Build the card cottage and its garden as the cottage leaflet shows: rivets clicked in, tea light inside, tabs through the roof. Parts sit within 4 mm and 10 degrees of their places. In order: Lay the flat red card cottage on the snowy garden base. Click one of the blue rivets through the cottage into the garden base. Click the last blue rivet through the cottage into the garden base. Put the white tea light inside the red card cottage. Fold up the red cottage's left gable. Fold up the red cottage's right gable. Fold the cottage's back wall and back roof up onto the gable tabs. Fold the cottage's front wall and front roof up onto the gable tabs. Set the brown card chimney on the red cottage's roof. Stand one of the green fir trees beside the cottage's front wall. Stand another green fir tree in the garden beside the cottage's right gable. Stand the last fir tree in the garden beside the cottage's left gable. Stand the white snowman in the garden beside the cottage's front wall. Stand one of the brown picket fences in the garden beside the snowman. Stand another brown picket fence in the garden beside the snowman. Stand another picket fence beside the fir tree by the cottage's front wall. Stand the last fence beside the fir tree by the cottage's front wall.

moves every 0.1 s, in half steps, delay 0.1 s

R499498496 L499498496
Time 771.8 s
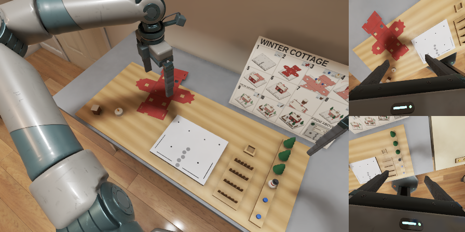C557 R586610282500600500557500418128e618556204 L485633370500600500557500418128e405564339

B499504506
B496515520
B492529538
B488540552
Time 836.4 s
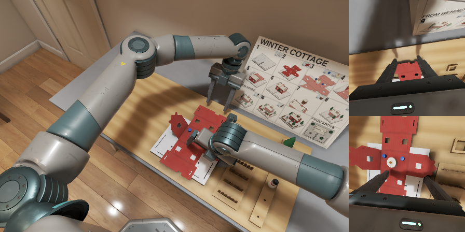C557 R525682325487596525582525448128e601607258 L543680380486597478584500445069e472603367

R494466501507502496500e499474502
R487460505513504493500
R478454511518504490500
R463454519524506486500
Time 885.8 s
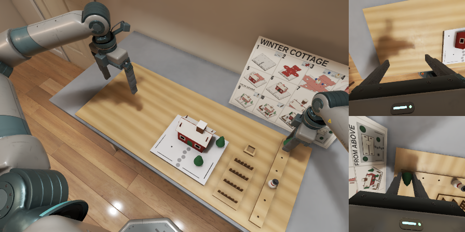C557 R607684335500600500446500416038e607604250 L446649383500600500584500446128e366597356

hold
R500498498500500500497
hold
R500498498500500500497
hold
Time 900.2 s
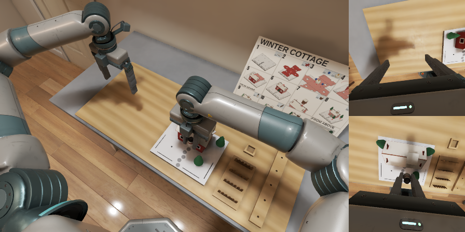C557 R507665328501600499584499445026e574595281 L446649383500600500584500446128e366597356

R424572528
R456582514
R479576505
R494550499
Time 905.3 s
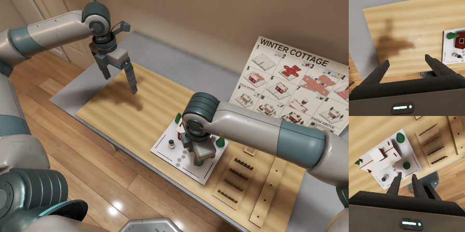C557 R520663310500600501519501402036e594591264 L446649383500600500584500446128e366597356

R608518391498602500500
R602532398498596500500
R588550412498584500500
R563564436500560500500
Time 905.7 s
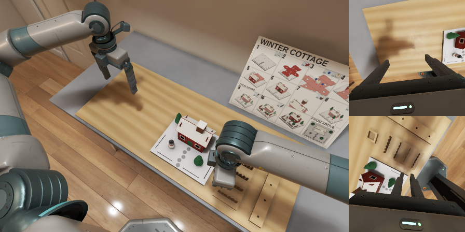C557 R536666293500600500465501406022e609593246 L446649383500600500584500446128e366597356

R538566460500536500500
R518548479500518498500
R506528490
hold
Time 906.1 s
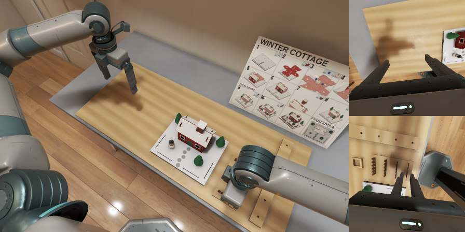C557 R542676287500600500446500416022e612599240 L446649383500600500584500446128e366597356

R499502496500500500500
hold
hold
hold
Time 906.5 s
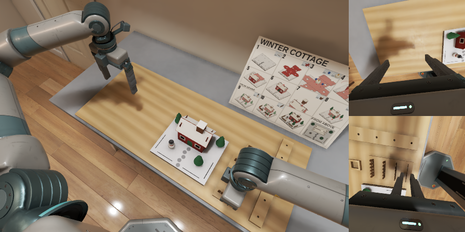C557 R542677287500600500446500416022e613600240 L446649383500600500584500446128e366597356

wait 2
R501512498e499504502
R503524497e503512497
R503532495
R501532496
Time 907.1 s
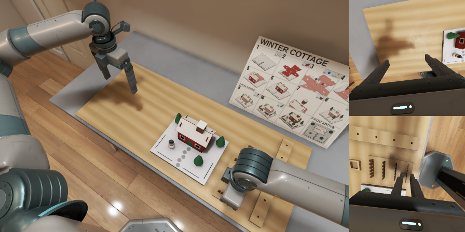C557 R543679287500600500446500416022e613601240 L446649383500600500584500446128e366597356

R501526498
R500522498
hold
hold
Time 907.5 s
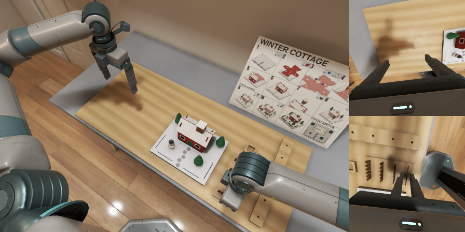C557 R543683287500600500446500416022e613604240 L446649383500600500584500446128e366598356

R501502498
hold
R501500498500500500478
hold
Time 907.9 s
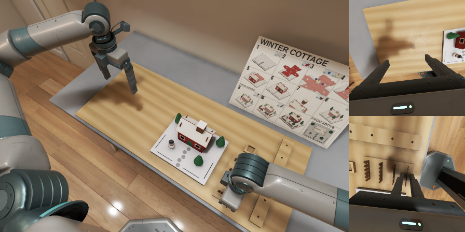C557 R543684287500600500446500416017e613604240 L446649383500600500584500446128e366598356

hold
hold
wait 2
R500474498
R498448499
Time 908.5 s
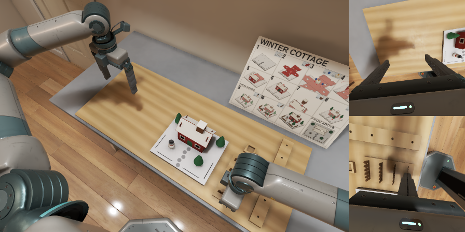C557 R543684287500600500446500416001e613604240 L446649383500600500584500446128e366598356

R489410507500492500500
R475388518500482500500
R451386538500464500500e462420550
R429400557500446500500
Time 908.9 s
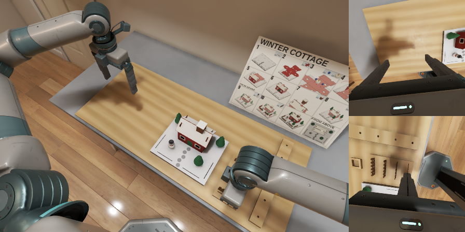C557 R541671288500600500450500413001e610594243 L446649383500600500584500446128e366597356

R407430577500430500500
R395458588500422500500
R388480592500416500500
R386490594500414502500
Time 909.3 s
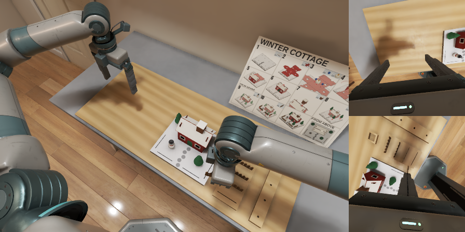C557 R527660301501600500485500401001e598588260 L446650383500600500584500446128e366597356

R384494595500414502500
R386496594502414501500
R385496597502414500500e383506589
R387500596502414500500
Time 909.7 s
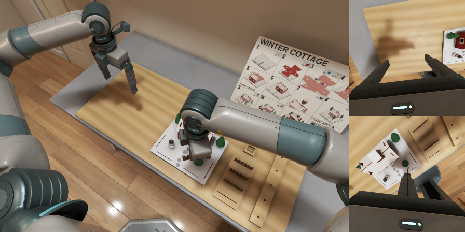C557 R509659316500600499531499405001e580590276 L446649383500600500584500446128e366597356

R386512594502414500500
R392530591502418501500
R407562577502430501500
R428590562502444501500
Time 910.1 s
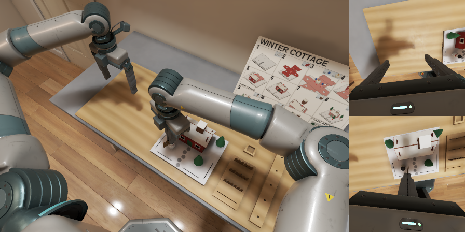C557 R492662332500600499570499429001e561594287 L446649383500600500584500446128e366597356

R454598539504464501500
R474588522504478501500
R490558509
hold
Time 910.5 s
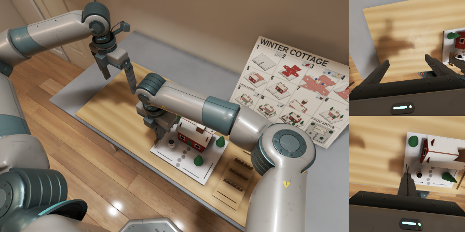C557 R484676338500600499584500445001e554603291 L446650383500600500584500446128e366597356

hold
R501502498
R501500498
hold
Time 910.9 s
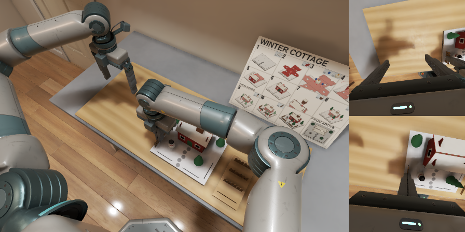C557 R484679339500600500584500446001e554604291 L446649383500600500584500446128e366597356

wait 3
R500502498505502495500
R500506500510502491500
R500508500512500491500
R500506498
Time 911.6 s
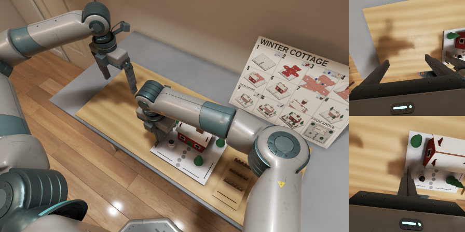C557 R484679339502600503584500445001e553603291 L446649383500600500584500446128e366597356

R501504498
R503502495
R505500495
hold
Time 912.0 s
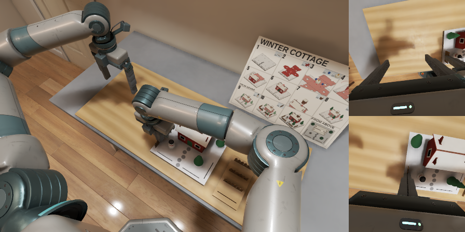C557 R484680339504600506584500446001e554603291 L446649383500600500584500446128e366597356

hold
hold
R501500494
R498502492498500500500
R496506493496500501500
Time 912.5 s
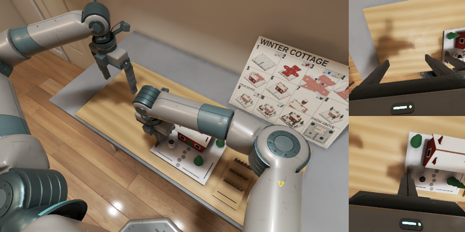C557 R484680339504600506584500446001e554603291 L446649383500600500584500446128e366597356

R499508494493500504500
R500510498491500504500
R502510500489500507500
R501508498
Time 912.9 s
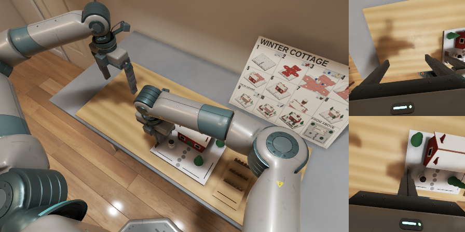C557 R484682338502600502584500445001e554605291 L446649383500600500584500446128e366597356

hold
hold
hold
hold
hold
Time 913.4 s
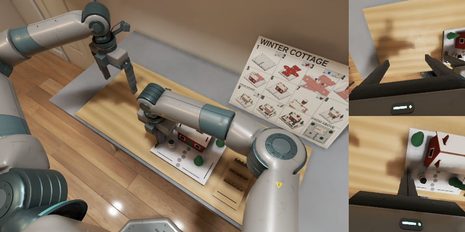C557 R484683339500600500584500446001e554606291 L446649383500600500584500446128e366597356

hold
R500500498500500500513
hold
hold
hold
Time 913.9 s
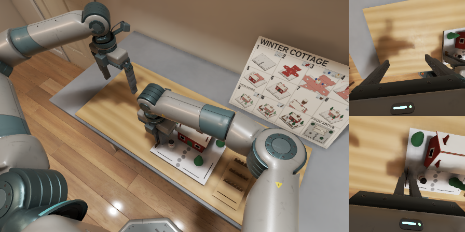C557 R484683339500600500584500446014e554606291 L446649383500600500584500446128e366597356

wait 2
R501476498
R503452495500502500500
R510418491500506500500
R521396483500514500500
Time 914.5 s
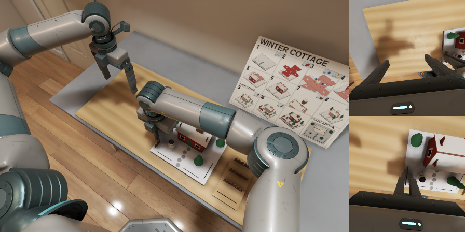C557 R484678338500600500583500445014e554603291 L446649383500600500584500446128e366597356

R544392469500530500500
R569406453500548500500
R592436438500564500500
R608464428500574500500
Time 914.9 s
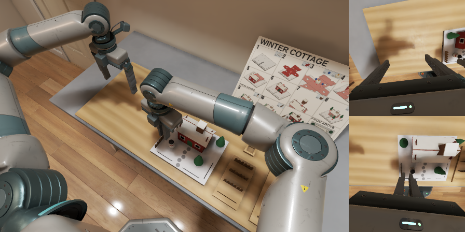C557 R493663333500600500570500428014e564593286 L446649383500600500584500446128e366597356

R615488422500580500500
R619502419498582500500
R619508419498582500500
R619512419498582500508
